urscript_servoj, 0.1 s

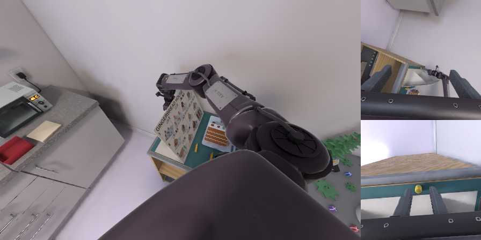R joints 83 25 -127 40 -57 25 -96, 611 -346 54, -1 0 -100, 49 -87 0, 33. L joints 105 146 -86 122 -72 48 138, 262 440 365, 66 -56 -50, 45 -23 86, 110. Torso joints 860. Base. Head -38 52. Camera 113 -45 714, 48 -38 -79, -61 -79 0
servoj([1.4474, 0.4450, -2.2122, 0.6958, -1.0014, 0.4316, -1.6730]) # right
rq_move(180) # right
servoj([1.8354, 2.5471, -1.5056, 2.1335, -1.2606, 0.8319, 2.4014]) # left
rq_move(0) # left
set_torso([0.860])
set_base([0.000, 0.000, 0.0000])
set_head([-0.6617, 0.9075])

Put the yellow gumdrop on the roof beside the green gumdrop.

servoj([1.4332, 0.4465, -2.2077, 0.7003, -0.9887, 0.4206, -1.6653]) # right
set_base([0.000, 0.000, 0.0004])
